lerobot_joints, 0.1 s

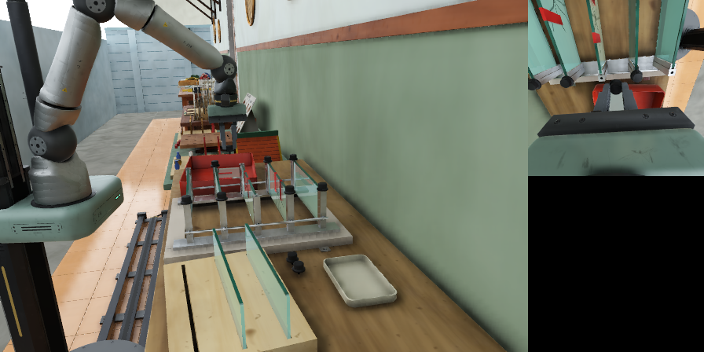R joints 12 23 36 106 -16 55 -69, 497 140 993, 0 0 -100, -98 -18 0, 20. Torso joints 502. Base. Camera 624 -1026 1253, -2 95 -30, 100 1 -4
{"j1.pos": 11.9, "j2.pos": 23.1, "j3.pos": 36.0, "j4.pos": 106.4, "j5.pos": -16.4, "j6.pos": 55.4, "j7.pos": -69.2, "grip.pos": 19, "t1.pos": 502.3, "forward.pos": 0.0, "left.pos": 0.0, "turn_left.pos": 0.0}

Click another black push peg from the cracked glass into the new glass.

{"j1.pos": 15.1, "j2.pos": 16.0, "j3.pos": 37.8, "j4.pos": 115.6, "j5.pos": -12.3, "j6.pos": 52.4, "j7.pos": -71.1, "grip.pos": 0, "t1.pos": 502.2, "forward.pos": 0.1, "left.pos": 0.0, "turn_left.pos": 0.0}
